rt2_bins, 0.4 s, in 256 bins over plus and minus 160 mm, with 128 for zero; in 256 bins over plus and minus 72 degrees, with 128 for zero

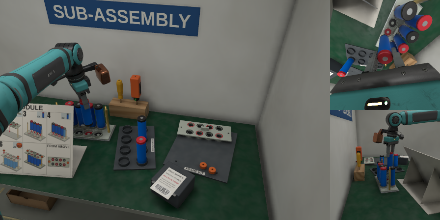R 666 109 993, 8 -6 -100, 62 78 0, 37. Camera -72 -461 1587, 78 23 -58, 30 -95 2

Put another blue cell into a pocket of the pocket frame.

0 128 156 113 127 128 127 254
